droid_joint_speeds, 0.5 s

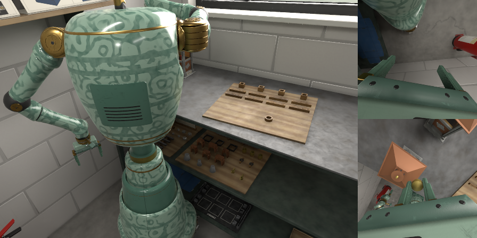R joints 94 12 -78 72 131 -127 -86, 526 -52 1128, -1 -1 -100, 18 -98 1, 27. L joints -10 52 -55 97 33 -55 104, 131 324 646, 0 1 -100, -56 83 1, 110. Torso joints 401. Base. Camera -834 -211 1497, 84 4 -54, 1 -100 -6

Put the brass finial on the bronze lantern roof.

[0.00, -0.37, 0.10, -0.44, -0.10, -0.07, -0.43, 1.00, 0.00, 0.00, 0.00, 0.00, 0.00, 0.00, 0.00, 0.00, 0.000, 0.000, 0.000, 0.000]
